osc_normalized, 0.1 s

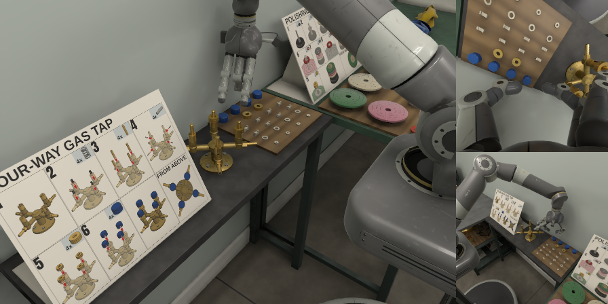R 638 -204 149, -2 5 -100, -41 91 5, 36, tips 0 -30 158, 30 122 159, 0 29 160, -30 125 157. Base. Camera 8 666 727, 49 -62 -61, -79 -62 0

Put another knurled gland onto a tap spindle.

[0.017, -0.105, -0.057, 0.007, -0.004, -0.070, 0.53, 0.000, 0.000, 0.000, 0.000, 0.000, 0.000, 0.000, 0.000, 0.000, 0.000, 0.000, 0.000, 0.000, 0.000, 0.000]
